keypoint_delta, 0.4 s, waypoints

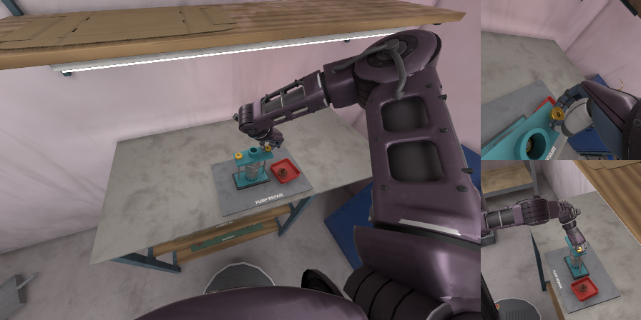R 100 434 401, 0 100 0, 83 0 55, 20, tips 13 23 104, 20 55 105, 4 55 105, -8 34 48, -18 34 44. Base. Head -7 52. Camera 1525, 0 78 62, 100 0 0

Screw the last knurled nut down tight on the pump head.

R499499500509500517492499480t502513497i499493498m500492497r500500500l500500500 B500500500
